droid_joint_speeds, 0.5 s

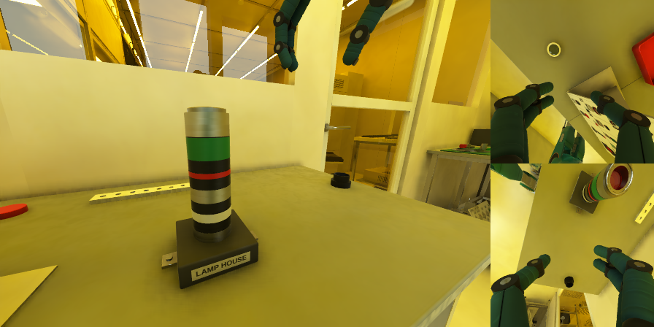R joints 138 87 -90 121 117 -92 36, 384 -233 295, 15 -1 -99, 88 45 13, 65, tips 0 -42 146, 12 40 146, -12 40 147. L joints 107 114 -92 82 -73 88 -48, 376 623 194, 7 -1 -100, 79 -62 6, 55, tips 0 37 145, 12 -36 146, -12 -36 146. Torso joints 452. Base. Camera 191 -38 198, 89 -39 -22, -40 -91 0

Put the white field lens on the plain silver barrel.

[-0.11, 0.41, 0.21, 0.10, -0.06, -0.17, -1.62, 0.48, 0.000, 0.000, 0.000, 0.000, 0.000, 0.000, 0.000, 0.000, 0.000, -0.37, -0.31, -0.25, -0.66, 0.25, -0.32, 0.06, 0.56, 0.000, 0.000, 0.000, 0.000, 0.000, 0.000, 0.000, 0.000, 0.000, 0.000, 0.000, 0.000, 0.000]
